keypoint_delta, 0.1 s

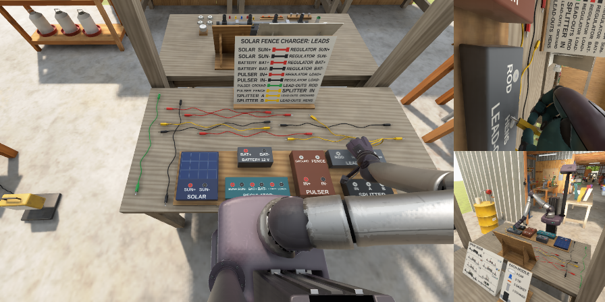R 581 721 387, 74 62 27, -39 6 92, 0, tips 18 35 106, 19 56 107, 6 45 63, -10 43 56, -22 41 51. Base. Head 0 62. Camera 1644, 0 88 47, 100 0 0

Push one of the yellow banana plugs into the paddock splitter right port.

R497503499500501500500501500t501521490i506478478m500500500r500500500l500500500 B500500500
